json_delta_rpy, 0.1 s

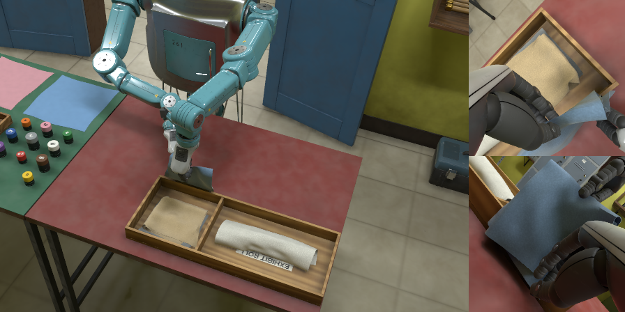R 588 153 804, 38 18 -91, 82 39 42, 4, tips 15 37 124, 21 56 125, 4 56 125. L 643 207 916, -59 0 -81, -81 0 59, 0, tips 14 -42 123, 20 -56 124, 4 -57 124. Base. Camera 1621 640 2025, -68 -20 -70, -34 94 6

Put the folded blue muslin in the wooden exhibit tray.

{"right": {"grip": 0.05}, "left": {"position": {"x": 3.1, "y": 0.6, "z": -1.7}, "rotation": {"roll": -0.1, "pitch": -1.0, "yaw": 0.0}}}
